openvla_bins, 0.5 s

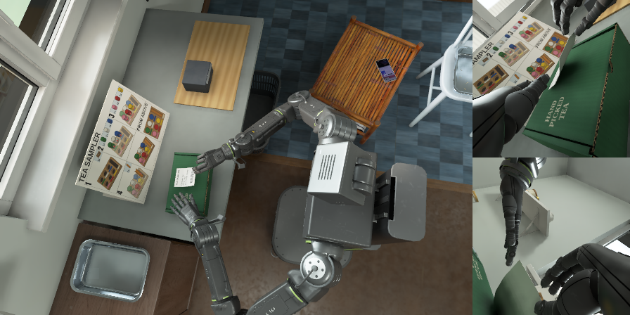R -147 44 1195, -83 33 45, -38 27 -89, 15, tips 13 25 105, 20 53 105, 5 53 105, -9 34 55, -18 33 49. L -165 207 1196, -6 19 98, 67 73 -10, 24, tips 47 -87 62, 22 -120 82, 4 -129 86, -14 -122 81, -34 -103 71. Base. Camera 2095, -10 -29 -95

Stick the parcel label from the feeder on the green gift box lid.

129 128 128 128 128 128 51 128 127 128 128 128 128 128 128 128 128 128 128 128 128 128 128 128 128 128 128 128 77 128 128 128 128 128 128 128 128 128 128 128 128 128 128 128 128 128 128
